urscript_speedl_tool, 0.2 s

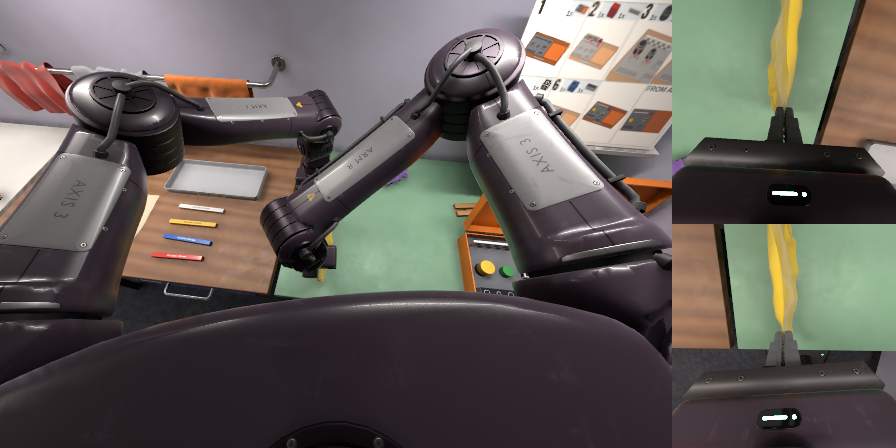R -54 568 187, 1 98 20, 100 0 -3, 2. L -50 570 367, -1 98 -18, -100 -1 3, 2. Base. Head -6 62. Camera 708, 0 88 47, 100 0 0

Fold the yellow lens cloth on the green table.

speedl(in_tool([-0.007, -0.124, -0.015, 0.00, 0.00, -0.02]), a=5) # right
rq_move(251) # right
speedl(in_tool([0.016, 0.130, -0.010, 0.01, -0.11, -0.03]), a=5) # left
rq_move(251) # left
set_base([0.000, 0.000, 0.00])
set_head([0.00, 0.00])
